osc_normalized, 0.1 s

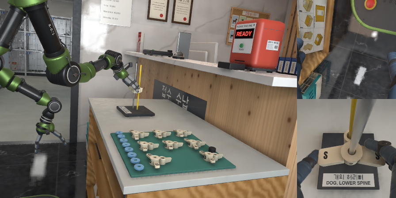R 608 215 891, 71 2 -71, 10 -99 8, 80, tips 0 -48 145, 12 36 147, -12 61 146. L 165 227 548, 24 2 -97, -97 -7 -24, 126, tips 0 75 145, 12 -74 147, -12 -74 147. Base. Camera 172 -1076 1118, 38 90 -21, 93 -36 9

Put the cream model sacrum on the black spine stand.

[0.000, 0.000, -0.121, 0.000, 0.000, 0.000, -0.04, 0.000, 0.000, 0.000, 0.000, 0.000, 0.000, 0.000, 0.000, 0.000, 0.000, 0.000, 0.000, 0.000, 0.000, 0.000, -1.00, 0.000, 0.000, 0.000, 0.000, 0.000, 0.000, 0.000, 0.000, 0.000, 0.000, 0.000, 0.000]
